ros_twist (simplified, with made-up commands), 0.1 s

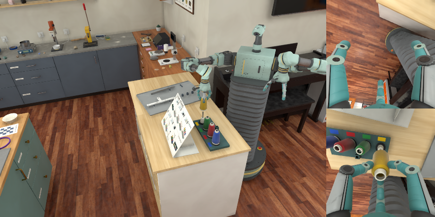R 474 -277 249, 0 0 -100, -95 -31 0, 37, tips 0 -27 146, 23 13 146, -23 13 146. L 404 206 377, 0 0 -100, 0 -100 0, 142, tips 0 82 147, 71 -41 147, -71 -41 147. Base. Camera 1945 140 1232, -73 -38 -57, -43 90 -5

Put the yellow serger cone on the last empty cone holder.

right_twist: {linear: {x: 0.003, y: -0.002, z: -0.010}, angular: {x: 0.00, y: 0.00, z: 0.00}}
right_gripper: {position: 0.022}
right_thumb: {thumb_x: 0.000, thumb_y: 0.000, thumb_z: 0.000}
right_index: {index_x: 0.000, index_y: 0.000, index_z: 0.000}
right_middle: {middle_x: 0.000, middle_y: 0.000, middle_z: 0.000}
left_twist: {linear: {x: 0.000, y: 0.000, z: 0.000}, angular: {x: 0.00, y: 0.00, z: 0.00}}
left_gripper: {position: 0.142}
left_thumb: {thumb_x: 0.000, thumb_y: 0.000, thumb_z: 0.000}
left_index: {index_x: 0.000, index_y: 0.000, index_z: 0.000}
left_middle: {middle_x: 0.000, middle_y: 0.000, middle_z: 0.000}
cmd_vel: {linear: {x: 0.000, y: 0.000}, angular: {z: 0.00}}
